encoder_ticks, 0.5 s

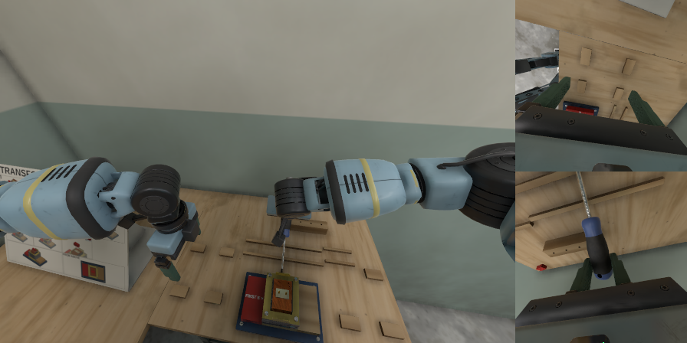R joints 117 22 -111 104 57 -74 101, 553 -91 106, 51 -10 -85, 17 99 -1, 33. L joints 110 44 -93 120 85 -87 -23, 415 175 132, 0 0 -100, 99 -15 0, 106. Torso joints 440. Head 0 38. Camera 182 0 564, 79 0 -62, 0 -100 0
3383,2300,783,3230,2694,1204,3194,33,3298,2554,990,3417,3018,1059,1788,106,440,2048,2481

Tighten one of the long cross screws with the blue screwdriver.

3393,2307,799,3276,2734,1177,3209,28,3299,2556,991,3420,3018,1058,1790,106,439,2048,2482
